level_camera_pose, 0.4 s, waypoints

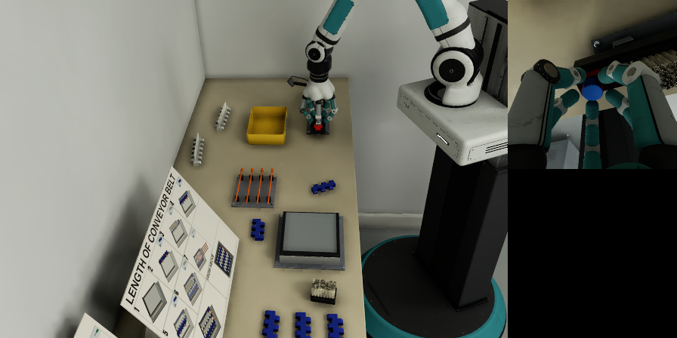R 157 976 1485, 0 100 0, 98 0 20, 35, tips 0 -26 146, 24 -8 146, 15 21 146, -15 20 146, -24 -8 146. Base. Camera 1056, -4 62 78, 100 6 0
R539744621500600500598500520035t500500500i500500500m500500500r500500500l500500500 B500500500

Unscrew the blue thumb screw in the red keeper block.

R539744621500600500598500520024t500507500i494502500m496494500r504494500l506502500
